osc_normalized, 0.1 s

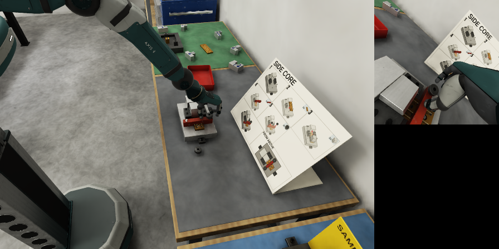R 746 -24 74, 1 3 -100, 99 -10 0, 34, tips 15 13 124, 15 80 126, 6 44 74. Base. Camera 469 -641 710, 19 67 -72, 96 -28 0

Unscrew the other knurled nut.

[-0.009, 0.003, 0.000, 0.000, 0.000, 0.000, 0.30, 0.000, 0.000, 0.000, 0.000, 0.000, 0.000, 0.000, 0.000, 0.000, 0.000, 0.000, 0.000]
